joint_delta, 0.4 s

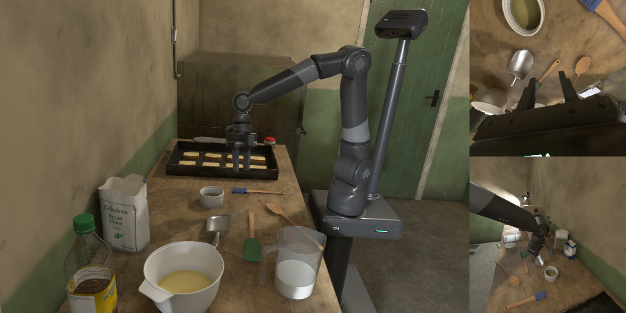R joints 54 8 -26 111 23 63 42, 213 -445 1044, 29 4 -96, -71 68 -19, 44. Camera 1284 -459 1499, -93 -1 -36, -3 100 5

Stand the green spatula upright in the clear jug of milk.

R485509506558601441615500
